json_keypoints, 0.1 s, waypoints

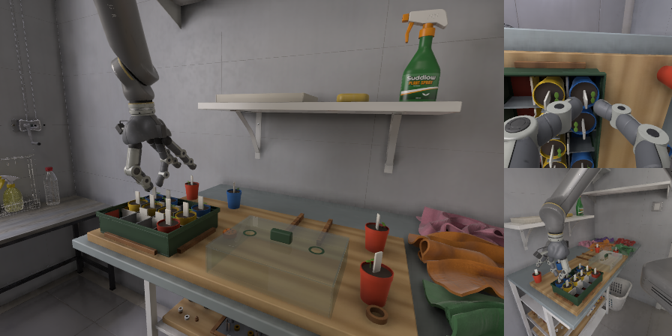R 367 438 122, 10 7 -99, 79 60 12, 13, tips 0 -19 176, 30 121 160, 0 17 178, -30 123 158. Base. Camera 326 -269 294, 42 89 -19, 91 -42 3
{"arm": {"points": [354.7, 429.7, 240.7, 353.6, 428.0, 119.6, 380.0, 447.9, 123.6], "thumb": [0.0, -19.3, 175.5], "index": [30.3, 121.4, 160.0], "middle": [0.0, 17.3, 177.9], "ring": [-30.3, 122.9, 158.5]}, "base": [0.0, 0.0, 0.000]}

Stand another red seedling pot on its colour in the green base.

{"arm": {"points": [399.6, 471.7, 267.5, 403.5, 480.6, 146.8, 432.8, 493.2, 153.1], "thumb": [0.0, -19.4, 175.5], "index": [30.3, 125.3, 157.0], "middle": [0.0, 17.6, 177.9], "ring": [-30.3, 123.9, 157.7]}, "base": [-0.1, 0.0, 0.000]}
